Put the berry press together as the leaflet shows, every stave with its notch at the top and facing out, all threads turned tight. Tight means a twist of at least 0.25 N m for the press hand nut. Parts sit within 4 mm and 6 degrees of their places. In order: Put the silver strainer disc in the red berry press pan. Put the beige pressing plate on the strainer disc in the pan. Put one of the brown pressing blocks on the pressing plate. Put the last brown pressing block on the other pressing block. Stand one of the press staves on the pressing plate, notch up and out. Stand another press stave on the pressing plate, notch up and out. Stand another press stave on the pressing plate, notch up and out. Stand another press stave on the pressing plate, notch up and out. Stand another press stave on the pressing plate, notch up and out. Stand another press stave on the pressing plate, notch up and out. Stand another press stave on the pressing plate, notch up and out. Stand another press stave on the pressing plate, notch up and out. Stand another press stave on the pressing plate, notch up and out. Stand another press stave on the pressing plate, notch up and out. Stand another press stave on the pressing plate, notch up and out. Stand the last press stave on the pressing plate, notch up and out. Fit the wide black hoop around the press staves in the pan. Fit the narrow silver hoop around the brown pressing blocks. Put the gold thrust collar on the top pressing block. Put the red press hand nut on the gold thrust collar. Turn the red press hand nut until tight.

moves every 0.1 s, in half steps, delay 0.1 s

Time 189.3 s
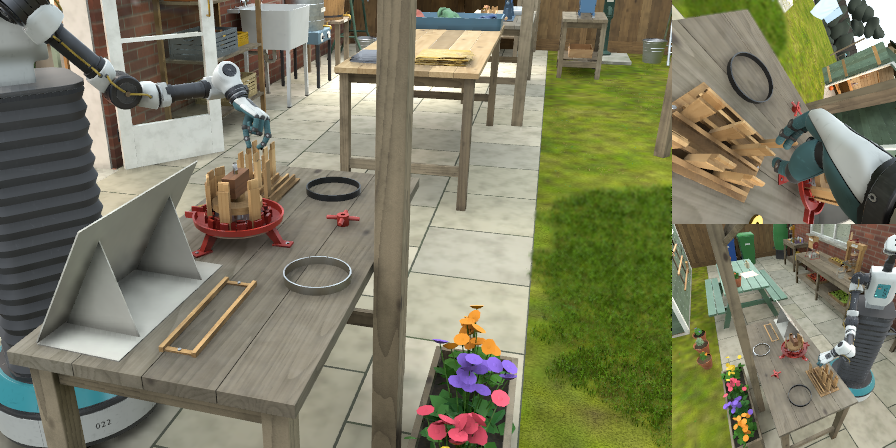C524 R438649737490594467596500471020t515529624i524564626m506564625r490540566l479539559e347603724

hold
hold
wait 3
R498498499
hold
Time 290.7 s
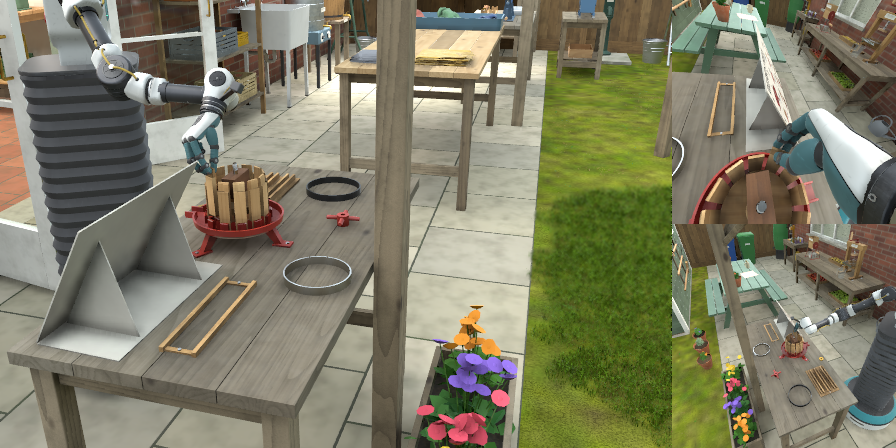C524 R421635643525592471425499434002t516538625i524555626m507555625r490543557l478542552e353591706

R499508502
R498512503
R497518505
R498524503
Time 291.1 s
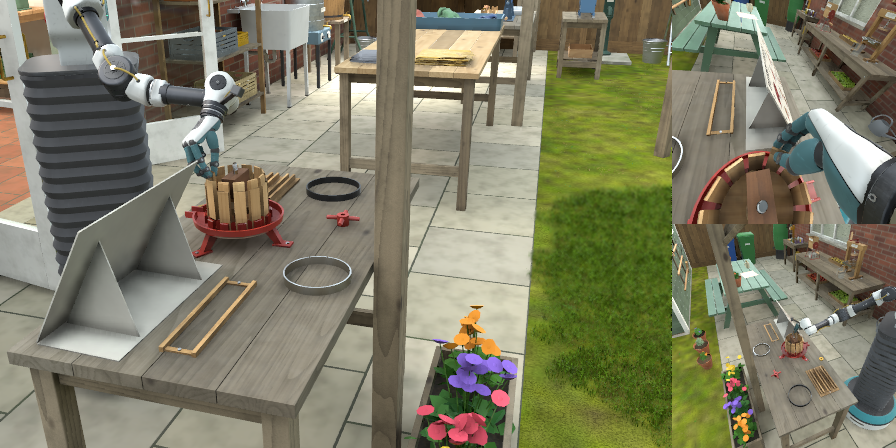C524 R421638642525592471425499434002t516538625i524555626m507555625r490543557l478542552e354592708

R499524502
R498516503
hold
hold
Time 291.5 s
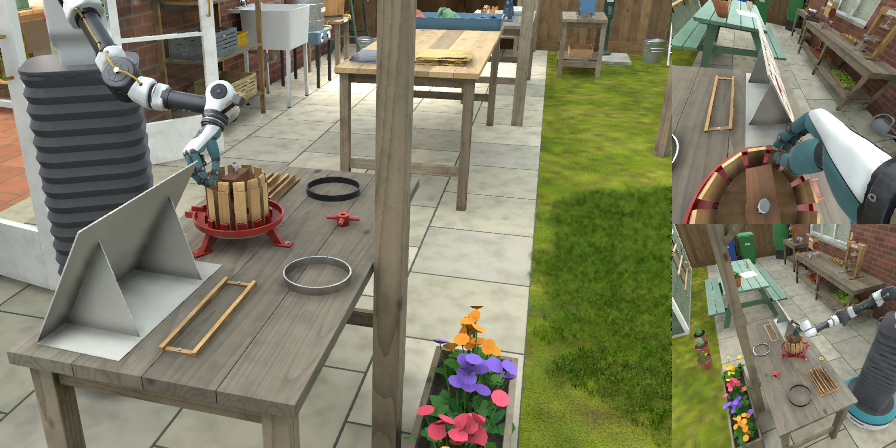C524 R421643643525592471425499434002t516538625i524555626m507555625r490543557l478542552e355593710

hold
R497496501t500505499i499497499m500498500
R496494499t499500500i500499500m500499500
R496494499t500498500i500502500m500502500
R496494499t500496500i500504500m500504500
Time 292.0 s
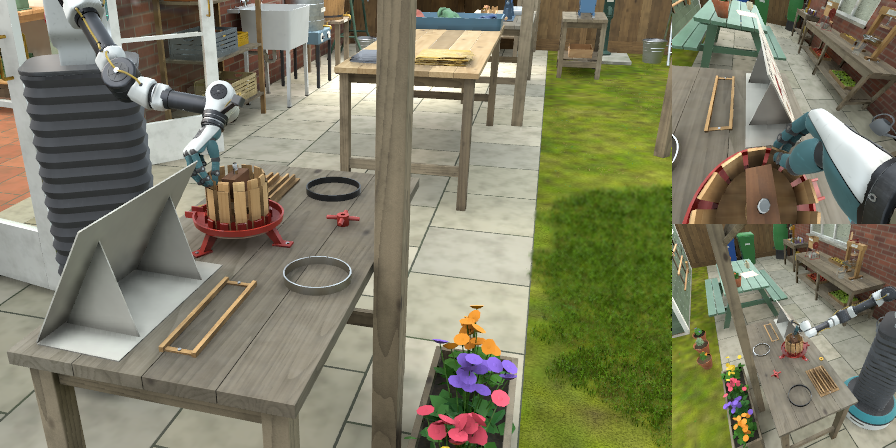C524 R421642642525592471425499434004t515537625i525555626m507556626r490543557l478542552e355593709

R494482501t500494499i501511500m500508499r500499502l500499501
R496468502i500506499m500505499r500498503l500498504
R494452501t500497500m500503500r500497504l500499504
R496444499i499499499r500497504l501499504
